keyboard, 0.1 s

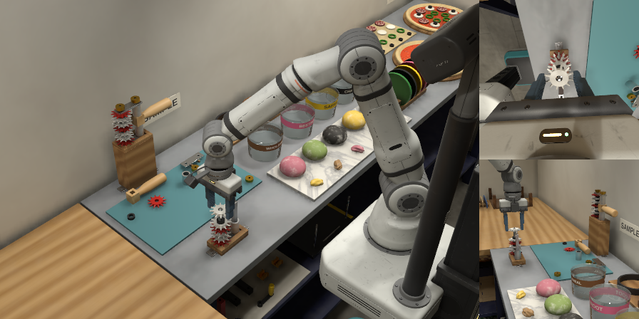R -47 1048 1102, 1 100 0, -75 1 66, 54. Base. Camera 1190, 0 63 78, 100 0 0

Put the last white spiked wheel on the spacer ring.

> f2 s1 x6
